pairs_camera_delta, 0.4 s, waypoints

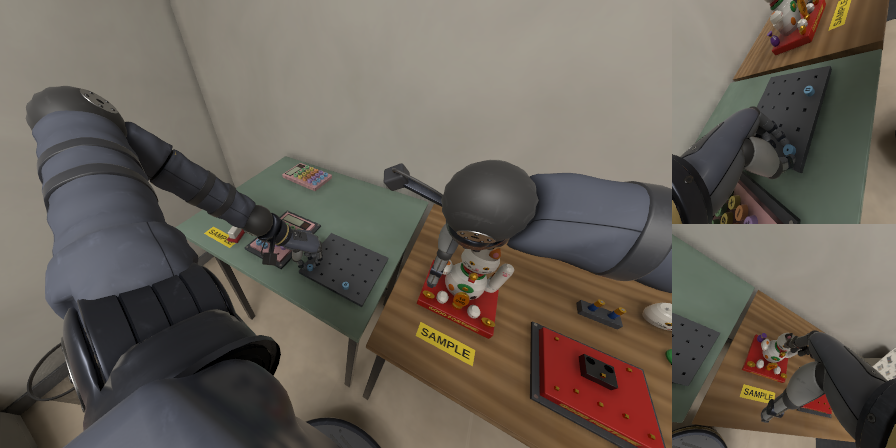R 195 60 415, 0 72 69, 67 -51 53, 96, tips 15 -12 123, 21 106 124, 4 106 125, -13 107 122, -28 104 102. L -75 121 702, 2 71 70, -97 19 -16, 6, tips 15 -30 124, 16 -60 126, 6 -43 74, -10 -40 66, -21 -39 59. Base. Camera 601, 0 -72 -69

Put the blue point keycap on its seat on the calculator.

R: position x=+0 y=+0 z=+0 | L: position x=-1 y=-11 z=-10 grip=-6 thumb thumb_x=+2 thumb_y=-14 thumb_z=-5 index index_x=+2 index_y=+13 index_z=-5 middle middle_x=+0 middle_y=+0 middle_z=-5 ring ring_x=+0 ring_y=+0 ring_z=-5 little little_x=+1 little_y=-1 little_z=-4 | base forward=+0 left=+0 turn_left=+0.0
